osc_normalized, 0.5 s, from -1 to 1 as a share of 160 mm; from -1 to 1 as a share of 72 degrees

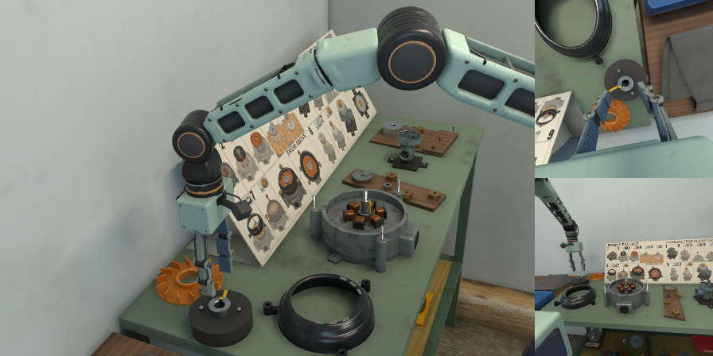R 638 218 121, -1 0 -100, -6 100 0, 59. Base. Camera 139 925 807, 41 -76 -50, -90 -44 -6

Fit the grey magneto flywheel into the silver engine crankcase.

[0.008, 0.012, -0.034, 0.000, 0.000, 0.000, 0.15, 0.000, 0.000, 0.000]
